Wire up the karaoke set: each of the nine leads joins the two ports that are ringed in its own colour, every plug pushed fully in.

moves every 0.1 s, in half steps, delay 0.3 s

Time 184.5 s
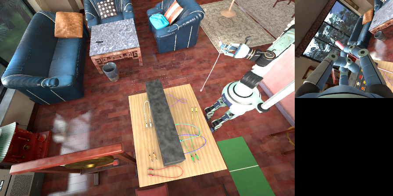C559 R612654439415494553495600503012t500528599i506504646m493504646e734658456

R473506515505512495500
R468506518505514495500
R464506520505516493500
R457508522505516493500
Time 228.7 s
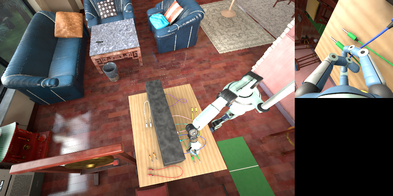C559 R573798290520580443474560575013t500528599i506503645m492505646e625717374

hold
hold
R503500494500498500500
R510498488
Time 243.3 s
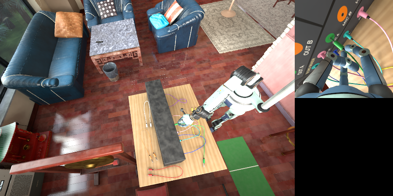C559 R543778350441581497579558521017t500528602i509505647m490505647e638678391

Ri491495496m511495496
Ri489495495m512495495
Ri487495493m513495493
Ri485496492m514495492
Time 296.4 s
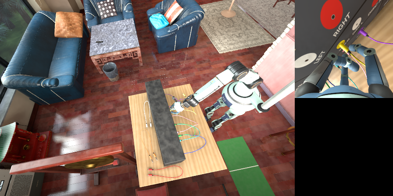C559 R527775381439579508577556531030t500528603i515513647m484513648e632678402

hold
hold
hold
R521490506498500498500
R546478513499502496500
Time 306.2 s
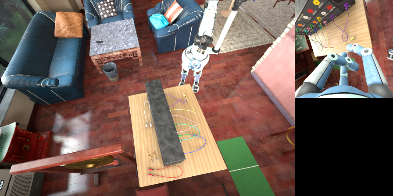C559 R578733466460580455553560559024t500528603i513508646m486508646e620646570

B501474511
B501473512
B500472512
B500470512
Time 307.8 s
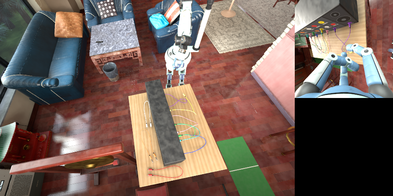C559 R541733467467580450543560567024t500528603i513508646m486508646e566646577

B501463516
B501462516
B500461517
B500461517
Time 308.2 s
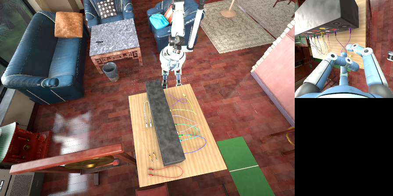C559 R530733467470580448540560569024t500528603i513508646m486508646e550646577

B501460517
B501460517
B501460517
B501460517
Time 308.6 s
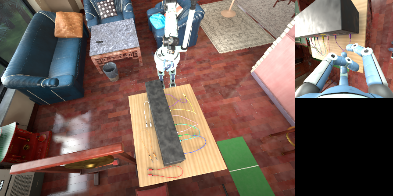C559 R518733466473580446536560571024t500528603i513508646m486508646e532646577

B501460517
B501459517
B501459517
B501459518
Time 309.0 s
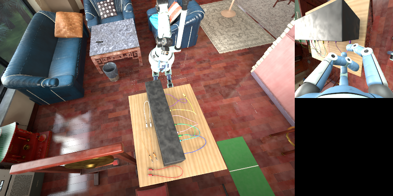C559 R506733464476580445533560573024t500528603i513508646m486508646e514646575

B501459518
B501459517
B501459517
B501459517
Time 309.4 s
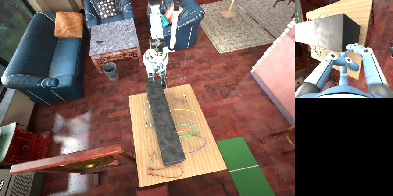C559 R494733461479580444529560575024t500528603i513508646m486508646e496646573

B501459517
B501459518
B501460517
B501460517
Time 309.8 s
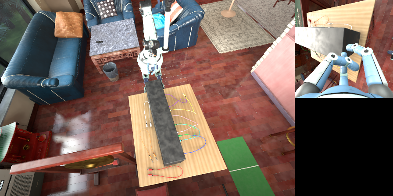C559 R482733457481580443525560576024t500528603i513508646m486508646e478646569

B501459517
B501459517
B501460517
B501461517
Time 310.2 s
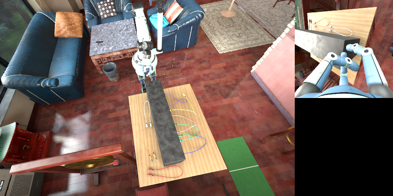C559 R470733454485580442521560577024t500528603i513508646m486508646e461646565

B501461517
B501461517
B501461516
B501462516
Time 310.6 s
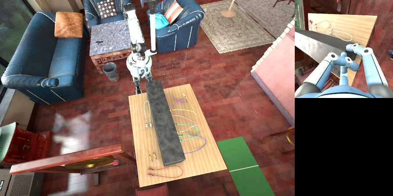C559 R459733449488580441516560578024t500528603i513508646m486508646e444646560

B501462516
B500463516
B500463516
B501464515
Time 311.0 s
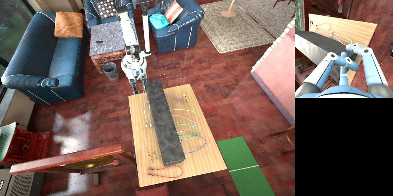C559 R448733444491580441513560579024t500528603i513508646m486508646e428646554

B501465515
B501466515
B501466514
B501466514
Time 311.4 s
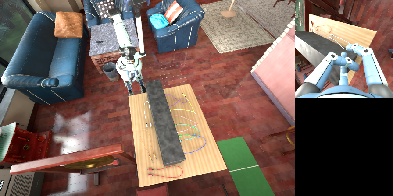C559 R438733439493580440509560579024t500528603i513508646m486508646e413646548

B500467514
B500468514
B501469513
B501470513
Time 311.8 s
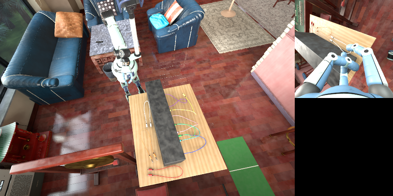C559 R430734434496580440505560580024t500528603i513508646m486508646e399646542

B501471513
B500471512
B500472511
B501473511
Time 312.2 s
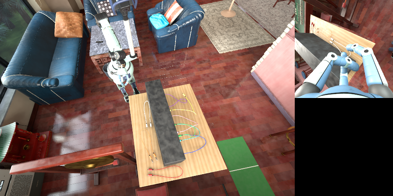C559 R422733429499580440502560580024t500528603i513508646m486508646e387646536

B501474511
B500475511
B500476511
B500477510
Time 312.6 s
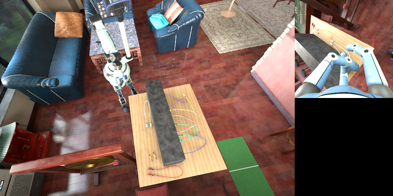C559 R415733424501580440499560580024t500528603i513508646m486508646e377646530

B501478509
B501479509
B500480509
B500481508
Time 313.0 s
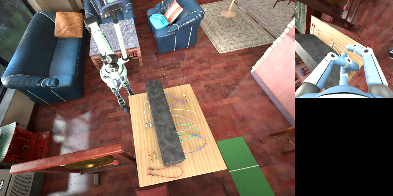C559 R410733420502580440497560580024t500528603i513508646m486508646e368646524

B500482507
B500483507
B500484507
B500485506
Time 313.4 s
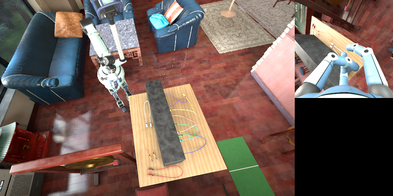C559 R405733417504580440495560580024t500528603i513508646m486508646e361646520

B500486506
B501488505
B501489505
B500490504
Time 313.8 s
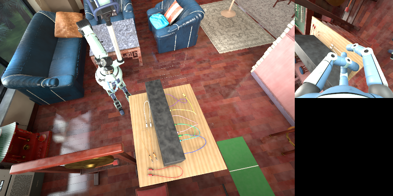C559 R401733414505580440493560580024t500528603i513508646m486508646e355646516

B500491504
B500492503
B500493503
B500495502
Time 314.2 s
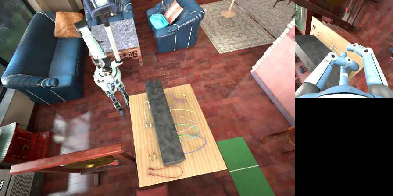C559 R399733412506580440492560580024t500528603i513508646m486508646e351646513

B500496502
B500497502
hold
hold
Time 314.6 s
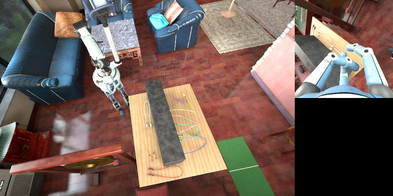C559 R398733411506580440492560580024t500528603i513508646m486508646e349646512

hold
hold
hold
hold
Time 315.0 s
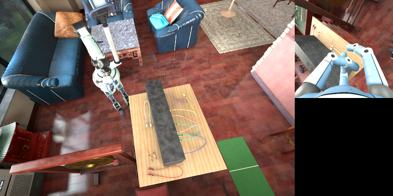C559 R398733411507580440491560580024t500528603i513508646m486508646e349646511

B500497501
B500492504
B500486507
B500480509
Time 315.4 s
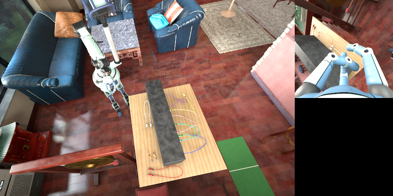C559 R398733411507580440491560579024t500528603i513508646m486508646e349646511

B500476511
B501472513
B501469515
B501466516
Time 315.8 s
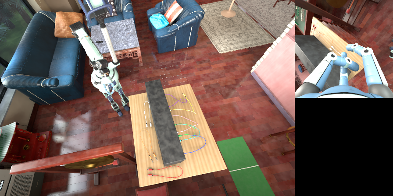C559 R394733407508580440489560579024t500528603i513508646m486508646e342646506

B500465517
B500465517
B501466516
B501466516
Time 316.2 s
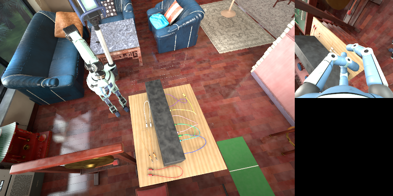C559 R387733400511580441485560579024t500528603i513508646m486508646e331646497

B500469515
B500473513
B500477511
B501481509
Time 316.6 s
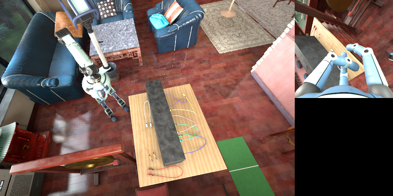C559 R381734393514580442482560578024t500528603i513508646m486508646e319646487

B501486507
B500492504
B501497502
B506496504
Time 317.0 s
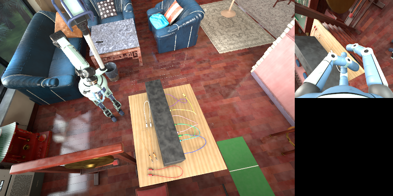C559 R377734389516580442479560577024t500528603i513508646m486508646e313646481

B516490509
B526483515
B535477521
B542473525
